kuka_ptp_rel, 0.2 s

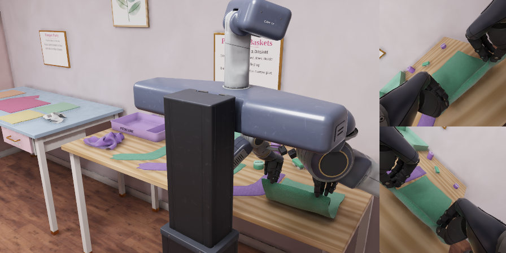R joints 48 62 -99 118 29 -74 61, 440 -87 127, 2 3 -100, 97 23 3, 0, tips 15 33 124, 21 48 125, 4 46 126, -12 47 122, -28 49 109. L joints -6 10 -19 119 -7 -92 18, 428 75 130, 2 -3 -100, -99 11 -2, 0, tips 14 -34 124, 19 -49 125, 3 -47 124, -12 -47 122, -27 -49 109. Torso joints 608. Base. Camera -668 -458 751, 71 62 -32, 65 -76 -2

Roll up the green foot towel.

R: PTP_REL {A1 3.09, A2 -3.18, A3 -5.82, A4 1.50, A5 -5.36, A6 1.07, A7 1.58}
L: PTP_REL {A1 -0.42, A2 -6.57, A3 -0.74, A4 1.43, A5 -2.38, A6 4.54, A7 0.64}
